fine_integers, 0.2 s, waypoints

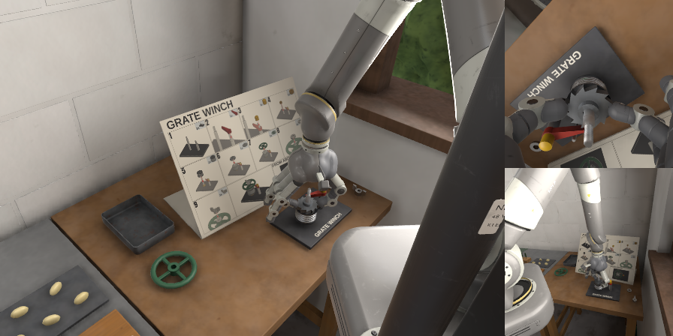R 453 136 64, 0 -1 -100, -1 100 -1, 46, tips 0 -36 158, 30 95 176, 0 33 160, -30 95 176. Base. Camera -267 336 726, 80 -7 -60, -7 -100 2
45343,13649,6435,163,-31394,138,4556,0,-3608,15850,3034,9501,17639,0,3278,16007,-3034,9479,17571,0,0,0

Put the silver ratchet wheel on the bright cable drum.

45350,13665,6525,160,-31399,124,4941,0,-3823,16254,3034,9491,17646,0,3508,16065,-3034,9489,17563,2,0,2
